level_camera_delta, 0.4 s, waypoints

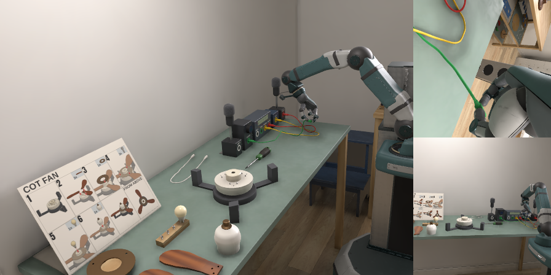R 434 624 1666, -12 71 -70, 91 35 20, 0, tips 18 35 106, 19 57 107, 6 44 63. Base. Camera 746, -4 37 93, 100 10 0

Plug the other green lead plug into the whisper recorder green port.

R490477535487455537499t501516490i503486491m500500500
